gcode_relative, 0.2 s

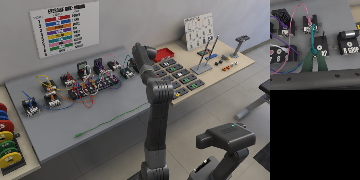R 664 -271 127, 62 1 -79, -3 -100 -3, 11. Base. Camera -215 483 974, 54 -50 -68, -60 -79 12

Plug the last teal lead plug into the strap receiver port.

G91 G1 X19.0 Y-13.1 Z-30.2 A-1.4 B-1.6 C1.2 S0.4
